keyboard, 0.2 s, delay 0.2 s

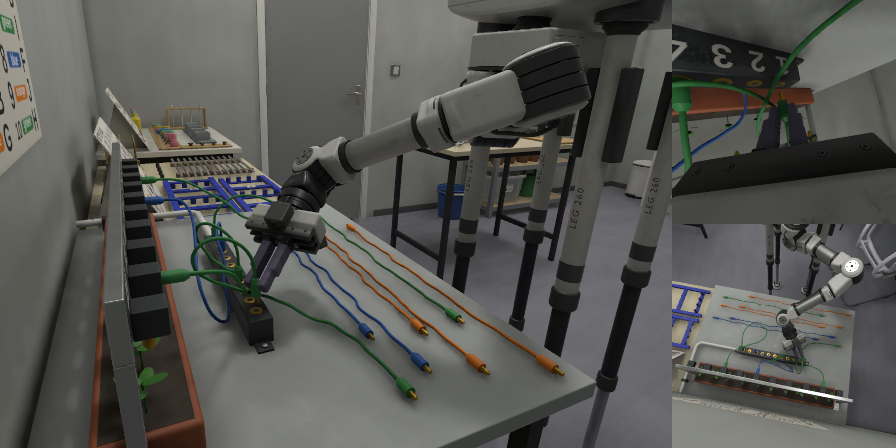R -103 286 557, -33 57 -75, 92 0 -40, 12. Base. Camera 370, 1 33 94, 100 -3 0

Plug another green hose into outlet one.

> x12
